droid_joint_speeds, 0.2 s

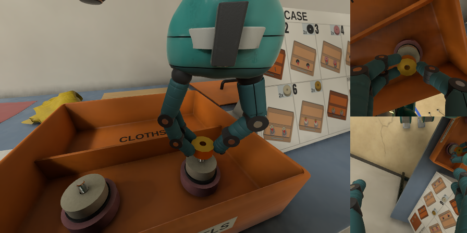R joints 111 52 -49 114 123 -110 7, 293 -83 343, 0 0 -100, 0 100 0, 126, tips 0 -75 146, 12 74 147, -12 74 147. L joints 81 57 -66 138 -94 93 42, 292 129 89, 4 2 -100, 56 -83 0, 21, tips 0 19 145, 12 -19 146, -12 -19 147. Torso joints 482. Base. Head 45 30. Camera 172 64 202, 61 61 -50, 71 -71 0

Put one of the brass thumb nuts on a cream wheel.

[0.00, 0.00, 0.00, 0.00, 0.00, 0.00, 0.00, 0.00, 0.000, 0.000, 0.000, 0.000, 0.000, 0.000, 0.000, 0.000, 0.000, -0.02, -0.01, -0.02, 0.00, -0.04, -0.01, 0.00, 0.95, 0.000, 0.000, 0.000, 0.000, 0.000, 0.000, 0.000, 0.006, -0.002, 0.000, 0.000, 0.000, 0.00, 0.00, 0.00]
